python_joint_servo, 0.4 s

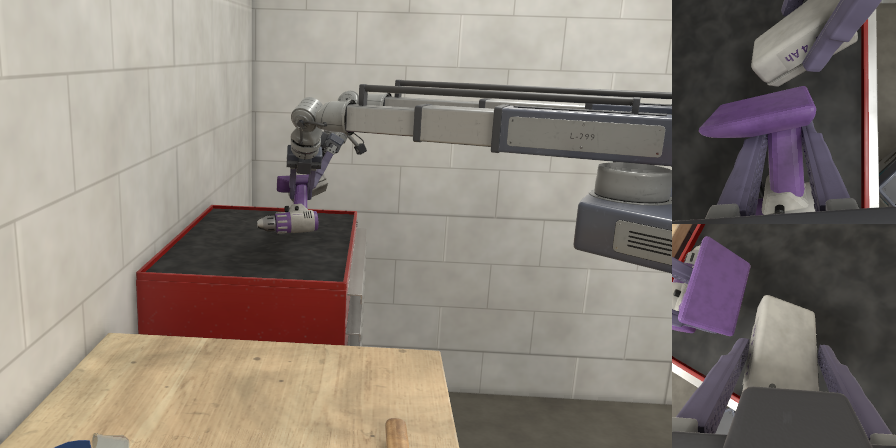R joints -24 221 228 31 -76 -42, 832 308 1112, 2 56 -83, 88 -40 -25, 68. L joints 25 141 136 26 -74 115, 770 388 1105, 43 -27 -86, -59 -80 -4, 30. Torso joints 823. Camera -513 1415 1450, 72 -65 -25, -66 -75 3
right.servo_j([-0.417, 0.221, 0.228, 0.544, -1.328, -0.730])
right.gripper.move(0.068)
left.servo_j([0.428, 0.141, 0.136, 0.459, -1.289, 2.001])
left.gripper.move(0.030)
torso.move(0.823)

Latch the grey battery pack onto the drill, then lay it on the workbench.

right.servo_j([-0.380, 0.218, 0.225, 0.784, -1.362, -0.467])
right.gripper.move(0.058)
left.servo_j([0.397, 0.136, 0.131, 0.481, -1.395, 2.153])
left.gripper.move(0.000)
